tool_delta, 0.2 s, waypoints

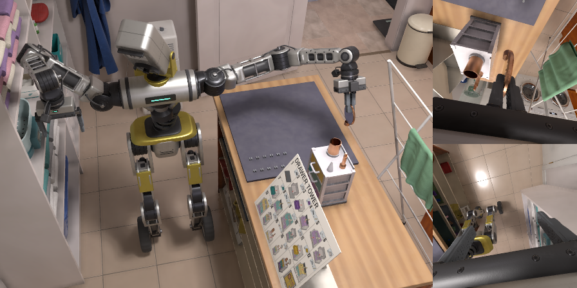R -512 1090 1093, 0 100 0, -98 0 -20, 110. L 510 1231 1342, 10 87 -49, 98 0 20, 7. Base. Camera 1547, -1 73 69, 100 1 0

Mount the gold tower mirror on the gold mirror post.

R501500500 L404461509500500501493 B500500500
